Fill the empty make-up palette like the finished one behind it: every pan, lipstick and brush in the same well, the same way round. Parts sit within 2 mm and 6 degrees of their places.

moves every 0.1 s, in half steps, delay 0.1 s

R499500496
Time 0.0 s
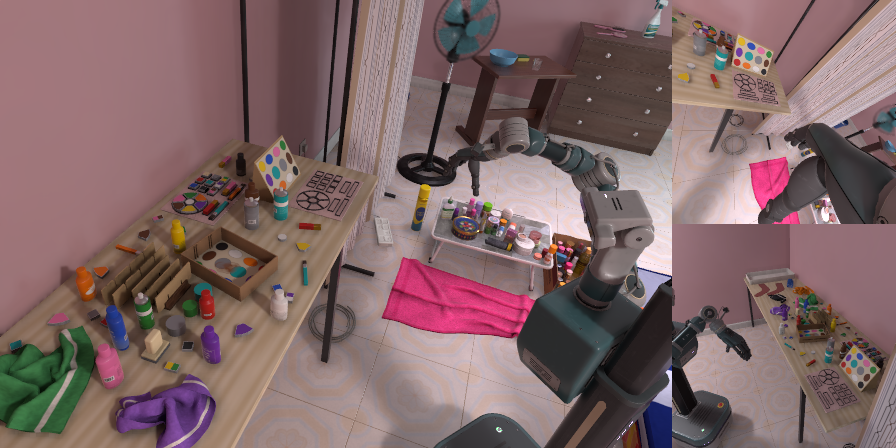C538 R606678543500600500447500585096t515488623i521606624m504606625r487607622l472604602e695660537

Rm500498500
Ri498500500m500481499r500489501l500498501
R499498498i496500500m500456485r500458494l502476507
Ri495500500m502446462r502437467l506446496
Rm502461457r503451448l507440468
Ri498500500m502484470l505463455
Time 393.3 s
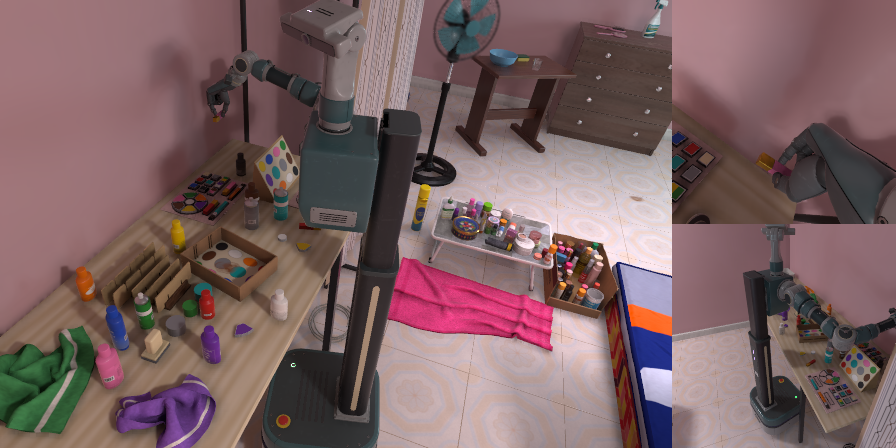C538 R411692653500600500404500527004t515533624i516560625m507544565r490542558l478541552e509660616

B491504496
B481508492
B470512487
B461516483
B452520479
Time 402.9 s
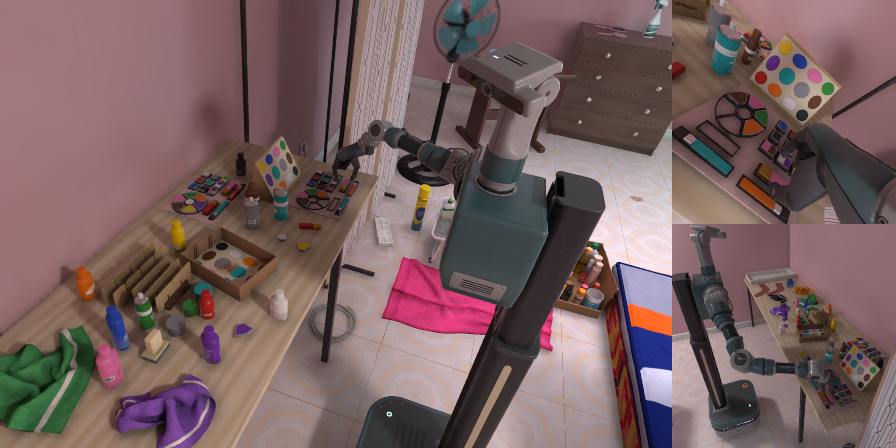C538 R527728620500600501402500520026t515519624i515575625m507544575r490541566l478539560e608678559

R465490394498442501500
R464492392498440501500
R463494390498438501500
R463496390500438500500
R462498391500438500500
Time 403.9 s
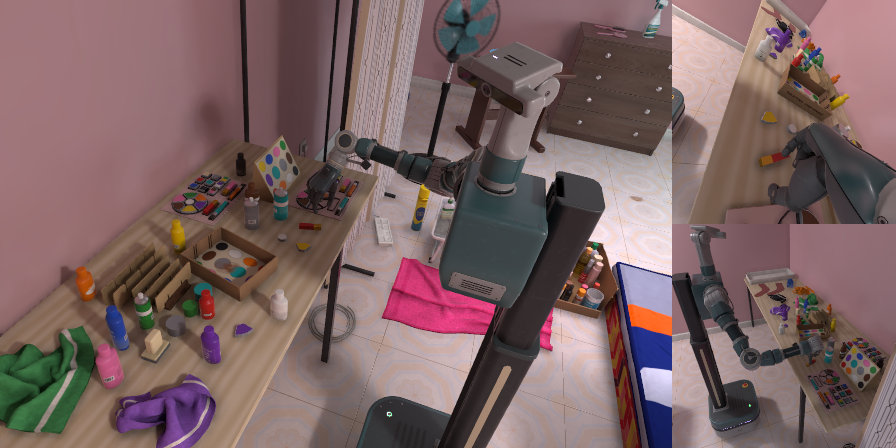C538 R508727566500600501435500424028t515517624i515576625m506544575r490541566l478539560e597684555

R465508396500442500500
R468510403500446500500
R472512415500454500500
R478516427500460500500
R484522446500470500500
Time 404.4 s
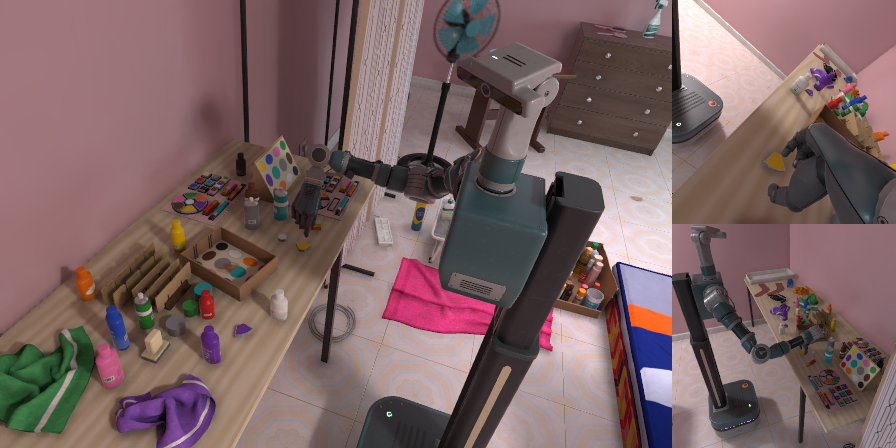C538 R499730542500600501476501403028t515517624i515576625m506544575r490541566l478539560e581688550

R490526463500480500500
R496524480
R499520492500496500500
R501512497
hold
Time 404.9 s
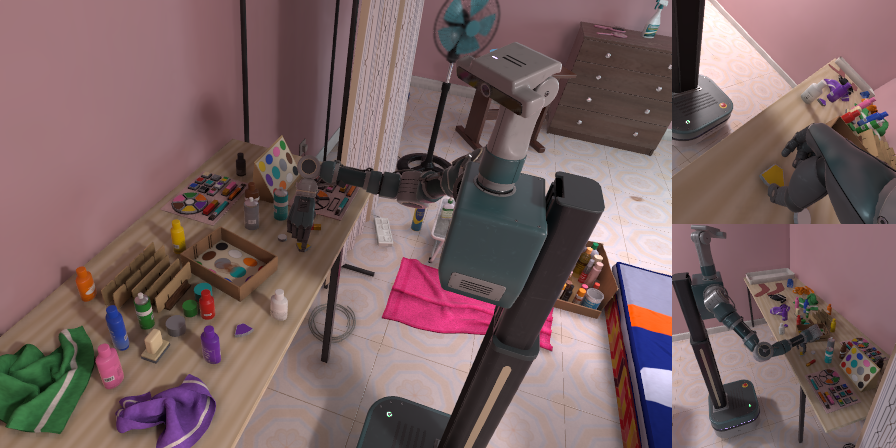C538 R497736536500600501489501401028t515517624i515576625m506544575r490541566l478539560e575691546

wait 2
R499500498500502500500
R496502501
R493504504500502500500
R491504505500502500500
R494506502
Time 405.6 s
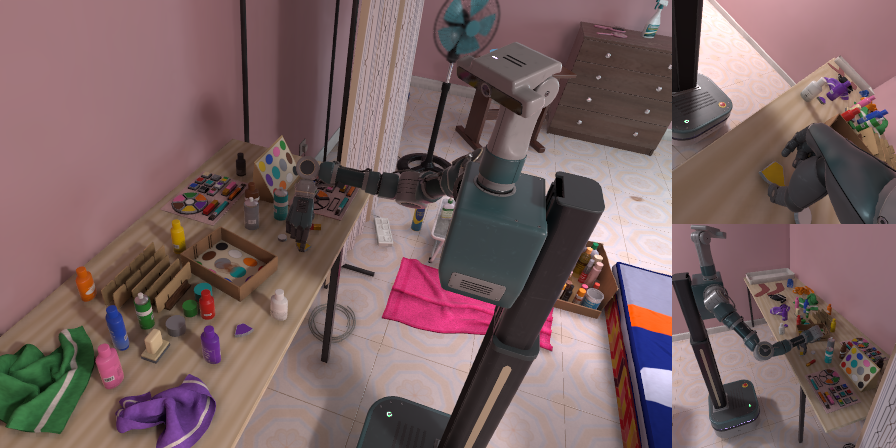C538 R496737537500600500488500401028t515517624i515576625m506544575r490541566l478539560e574691546

R499508498500502500500
R501510497
R501512497
R501512497
R501510497
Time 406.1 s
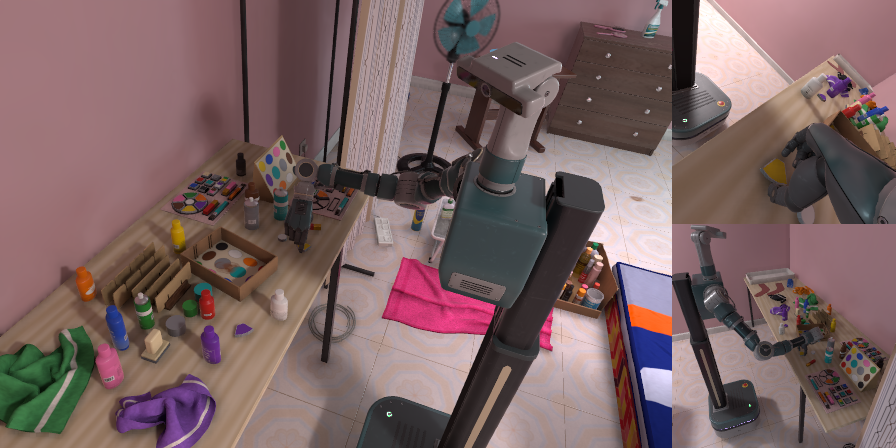C538 R495740537500600500487500401028t515517624i515576625m506544575r490541566l478539560e573691545

R501510497
R501510497
R501512497
R501498497
hold
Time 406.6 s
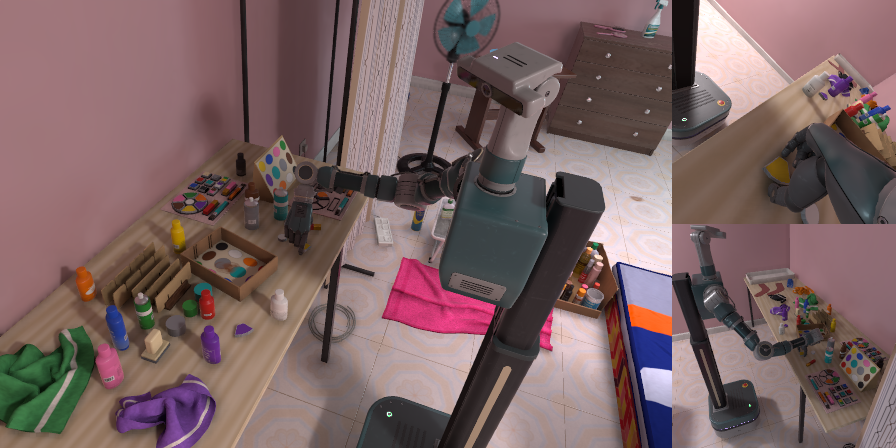C538 R495742537500600500487500401028t515517624i515576625m506544575r490541566l478539560e573692545

hold
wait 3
Rt500502500i500499500
Rt500505500i500495500
R502496499t500505500
Rt500504500i500495500
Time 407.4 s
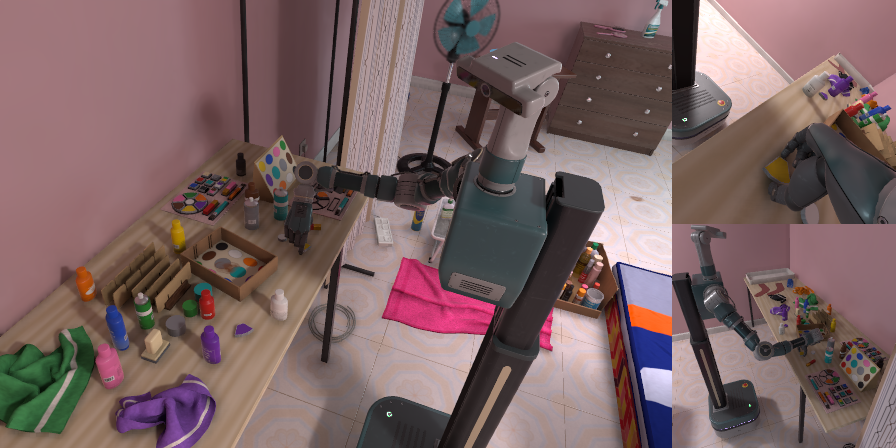C538 R495742537500600500487500401023t515520624i515573625m506544575r490541566l478539560e573692545

R501498497t500504500i500495500
Ri500495500
Rt500501500i500498500
Rt500503499i500496499m500500499r500500499l501500499
Rt501507498i501493498m500500497r500500497l501500497
hold
Rt501508499m500500497r500500497l501500497
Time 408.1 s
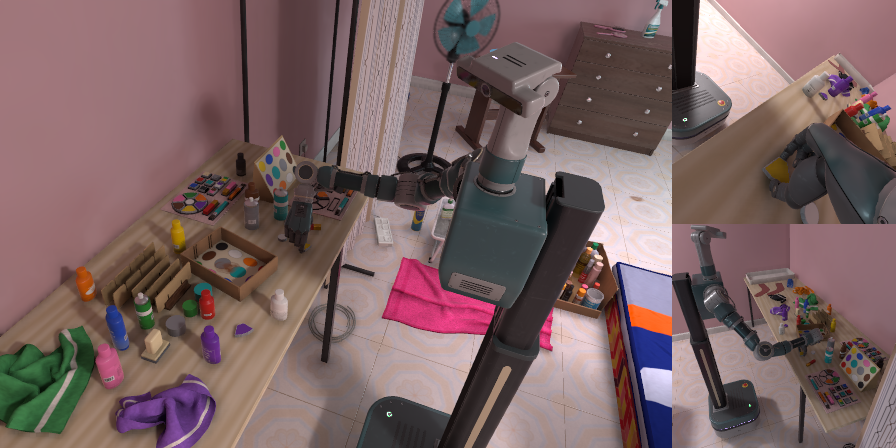C538 R495741537500600500487500401018t515523624i515568625m507544573r490541565l479539559e573692545

Rt500507499m500500497r500500497l501501497
R501496497m500500497
R502482499m500500497r500500497l500501498
R503468501500504500500
R504460511500518500500m500500497r500501498l500501498
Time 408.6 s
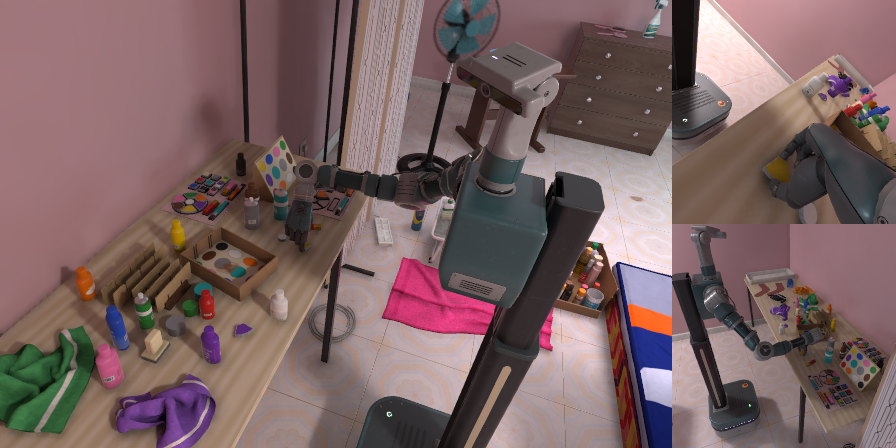C538 R495739537500600500487500401017t515524624i515568625m507544568r490540560l479540554e573691545

R505464522500536500500
R505472534500552500500
R507480540500562500500m500501499r500501499
R508486542500566500500
R508488544500568500500
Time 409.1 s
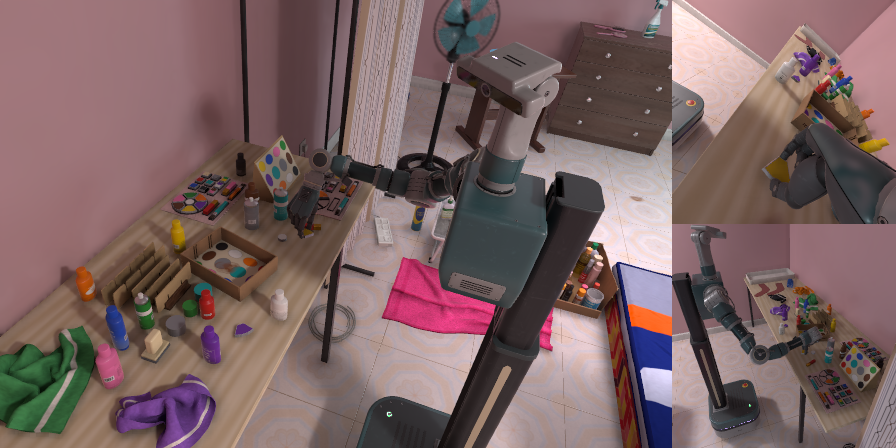C538 R496732545500600500450500414017t515524624i515568625m507544565r490542558l479541553e582691548

R506490544500568500500
R506490544500568500500
R506492544500568500500
R508492542500568500500
R508494544502568499500
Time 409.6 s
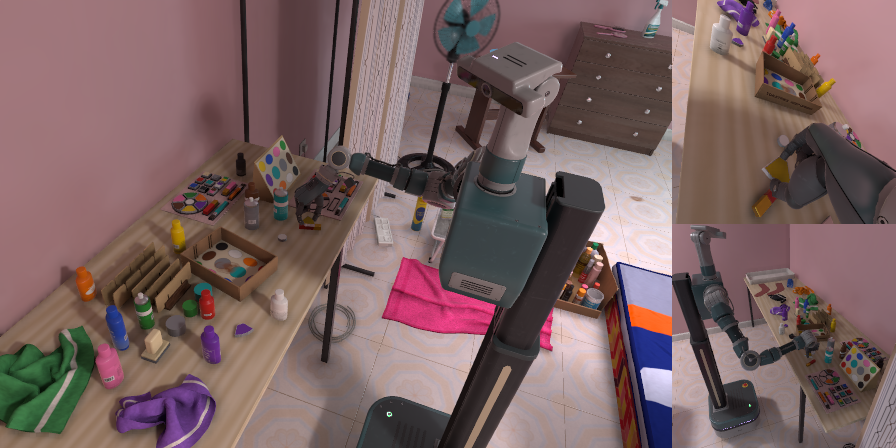C538 R498730557500600499410500457018t515524624i515568625m507545565r490542558l479541552e595691550

R508494544502568499500
R506496542500568500500
R506496542500568500500e511520482
R506498542502570499500
R506498542502570499500
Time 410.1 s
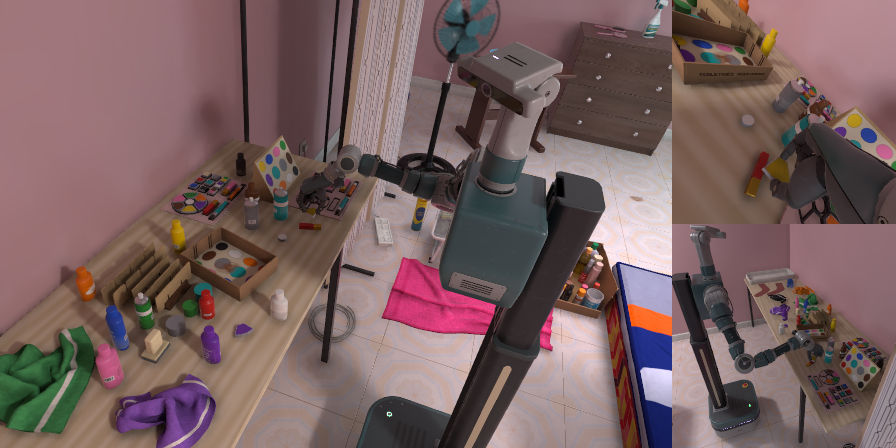C538 R499729568500600499401500516018t515524624i515568625m507545565r490542558l479541552e602693548

R506500542502568499500
R508502544500568500500
R508502544500568500500
R506502542502568499500
R505502540502566499500
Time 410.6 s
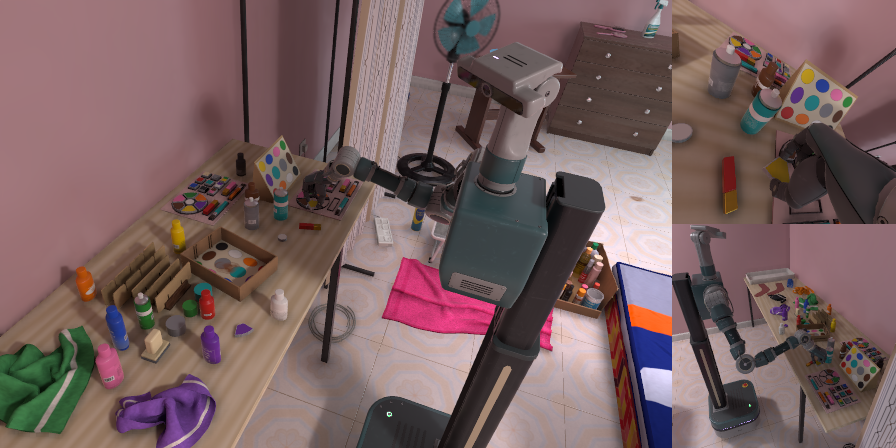C538 R501730580499600500428500569018t515524624i515568625m507545565r490542558l479541552e598699542

R504504539501564497500
R506506536499556498500
R504510530500548500500
R504516524502538499500
R503522516502528499500
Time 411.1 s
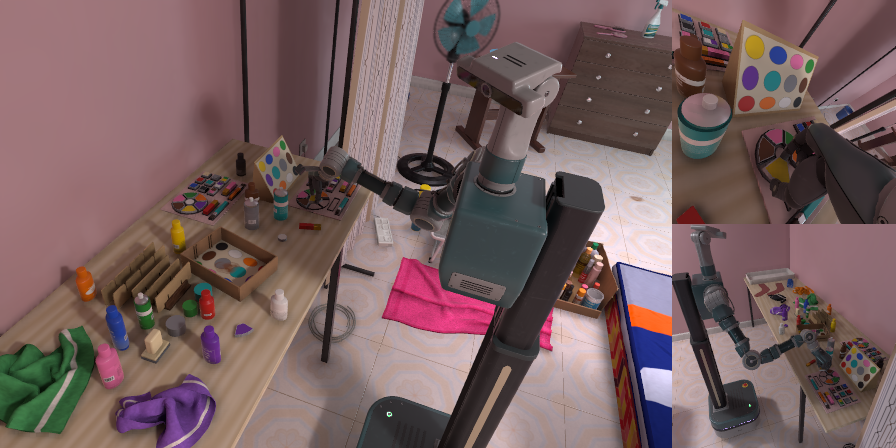C538 R502732590499600500470500595018t515524624i515568625m507545565r490542558l479541552e587702538

R503522508502516499500
R503518501500508500500
R501510497
R501504497
hold
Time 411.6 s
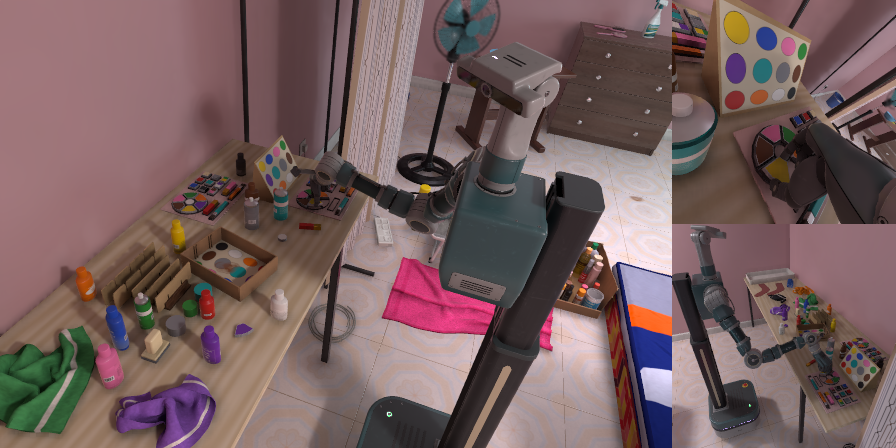C538 R503736592500600500480500598018t515524624i515568625m507545565r490542558l479541552e584703535

R501500497
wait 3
R501502497
R501504497500502500500
R501504497t501507499
R501504497
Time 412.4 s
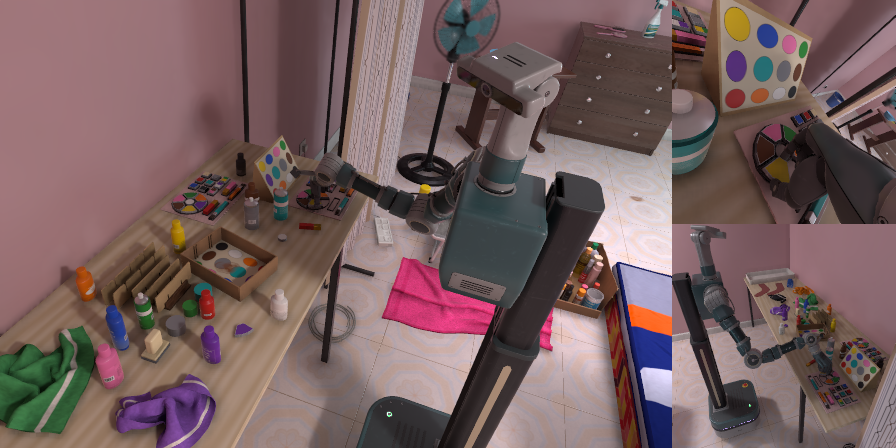C538 R503737592500600500481500598018t515524624i515568625m507545565r490542558l479541552e584704535

R502504499
R504504499
R501502497
R501502497
hold
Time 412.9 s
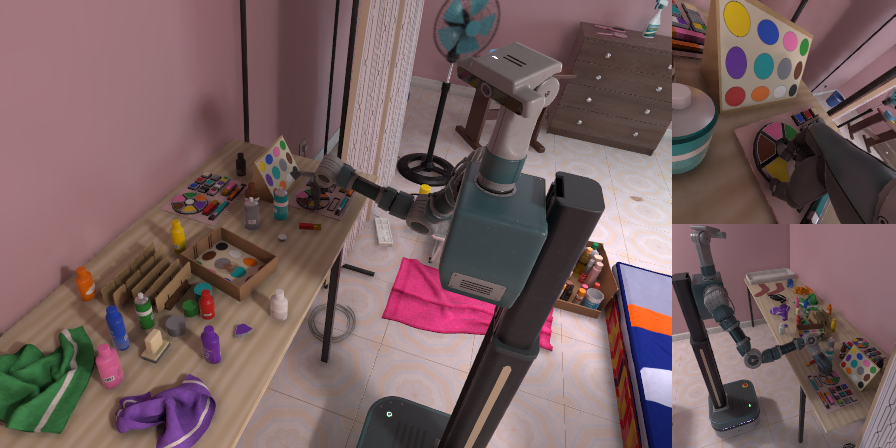C538 R503739592500600500481500598017t515524624i515568625m507545565r490542558l479541552e584704535

hold
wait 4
Rt500503499i500497499
Rt500501500i500500501
Rt500499500i500501500
Rt500499500i500502500
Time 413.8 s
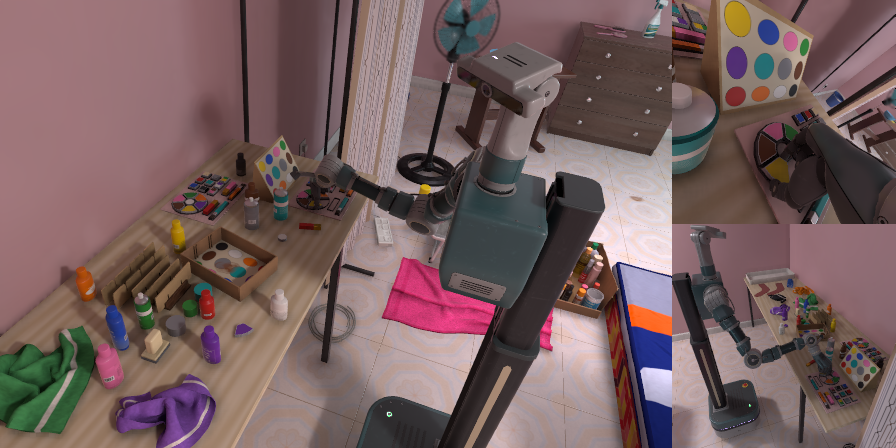C538 R503739592500600500481500598019t515523624i515569625m507545565r490542558l479541552e584704535

Rt500498500i500503500
Rt500498500
Ri500502500
hold
Ri500502500
Ri500501500
R502496499
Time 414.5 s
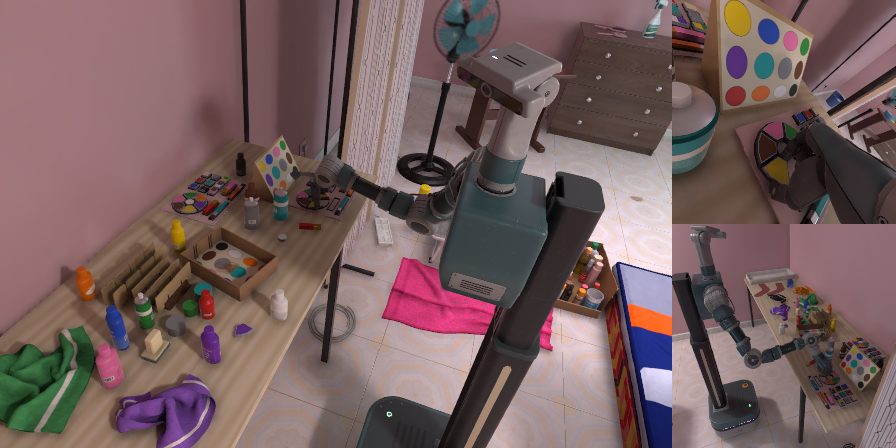C538 R503739592500600500481500598023t515521624i515573625m507545565r490542558l479541552e584704535

Ri500499500
R499494498m500500501r500500501l500500501
R499494498i500501500m500499505r500498503l500499504
R501494497m500499507r500497504l500499503
R501494497r500498504l500500503
R501490497m500500504r500500502l500500503
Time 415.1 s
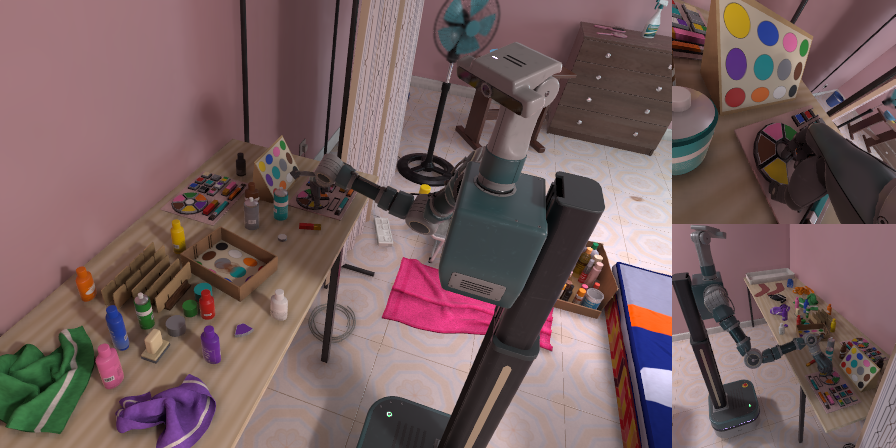C538 R503738592500600500481500598023t515521624i515573625m507544570r490540561l478540555e584704535

R501486497r500500502l500500502
R501486497r500500502l500500502
Rm500500501
hold
Rr500501501l501499501
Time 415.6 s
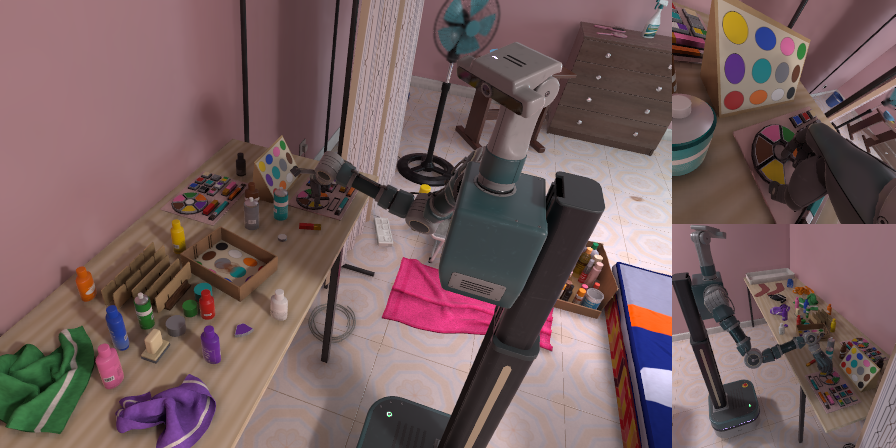C538 R503736592500600500481500598023t515521624i515574625m507544574r490539565l478540559e584703535

Rr500501501
R501490497t500497500i500502500
R501476497502498499500
R503464482502490499500i500502500
R504462456500476500500
R508470430500458500500
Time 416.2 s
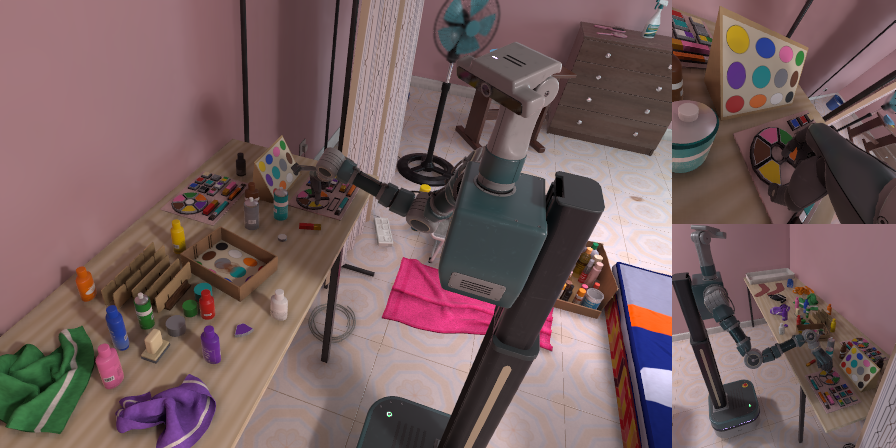C538 R503731590500600501477500597027t515518624i515576625m507544574r490540566l479539560e584703536

R510476410500444500500e563502506
R508484398500436500500
R506486392498432501500
R506486391498432501500
R504484391498432501500
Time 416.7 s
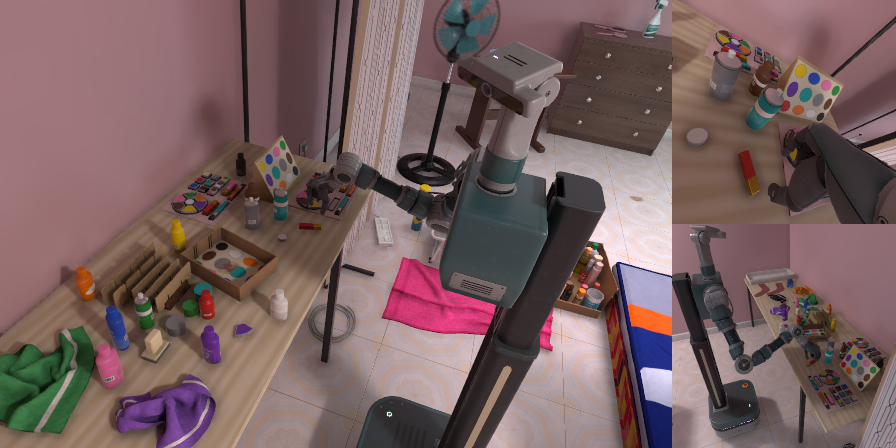C538 R504726567500600501432499573027t515518624i515576625m507544574r490540566l479539560e599704537

R499486391498432501500
R498486393498432501500
R496486394500432500500
R493484395500432500500
R486484395498430501500
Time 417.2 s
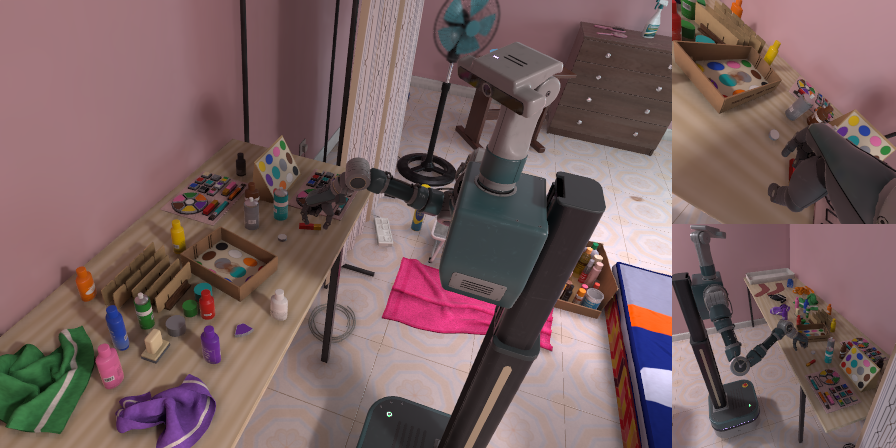C538 R504723540500600501403500522027t515518624i515576625m507544574r490540566l479539560e606701540

R483484398498430501500
R479484399498432501500
R475484399498432501500
R471486400497432499500
R467486401500432500500
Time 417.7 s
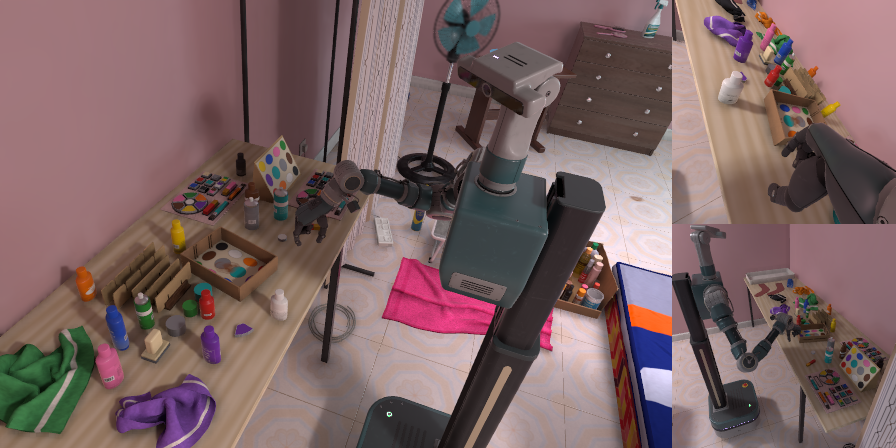C538 R499719515500600501407500463027t515518624i515576625m507544574r490540566l479539560e597698544

R463484403500432500500
R460484404498432501500
R456484405498432501500e395498463
R454486406500432500500
R452486406500432500500
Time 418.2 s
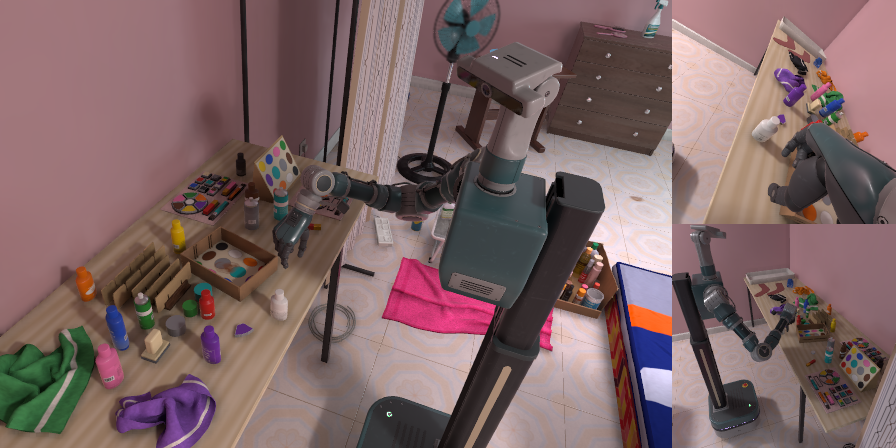C538 R489716491500600500445500417027t515518624i515576625m507544574r490540566l479539560e573697539

R449486410500432500500
R448502412500434500500
R446526413500436500500
R448548418500438500500
R449558424499442503500
